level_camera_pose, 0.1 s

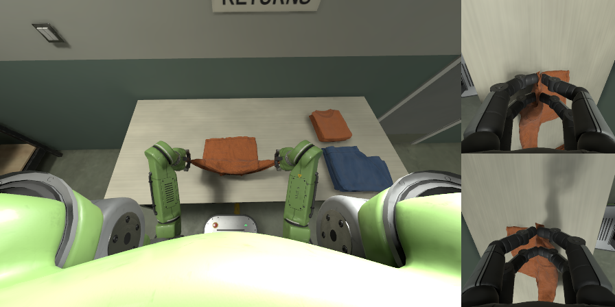R 232 661 299, 0 94 35, -1 35 -94, 0, tips 19 -8 144, 18 6 143, -18 4 142, -18 -5 142. L -218 672 303, 1 94 35, 1 -35 94, 0, tips 18 9 144, 18 -7 143, -18 -8 144, -18 8 143. Base. Head 0 63. Camera 867, 0 89 45, 100 0 0
R558665325500594535499535406000t500500500i500500500m500500500r500500500 L446668326501594535501465594000t500500500i500500500m500500500r500500500 B500500500 E500500

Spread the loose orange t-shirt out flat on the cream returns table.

Rt500526484i500466476m500467476r500533477 Lt501474484i500534475m500537473r500463474
